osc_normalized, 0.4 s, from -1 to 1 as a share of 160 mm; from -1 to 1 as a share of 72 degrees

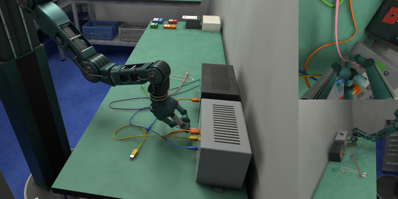R 686 -10 896, 64 17 -75, 72 19 67, 17, tips 0 29 105, 10 6 153, -9 5 152. Base. Camera 869 -692 1488, -36 75 -56, 91 42 -1

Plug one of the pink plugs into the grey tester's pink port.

[0.072, 0.019, -0.002, 0.000, 0.000, 0.000, 0.80, 0.000, 0.001, 0.012, 0.009, 0.001, -0.004, -0.041, 0.030, 0.029, -0.002, 0.000, 0.000]
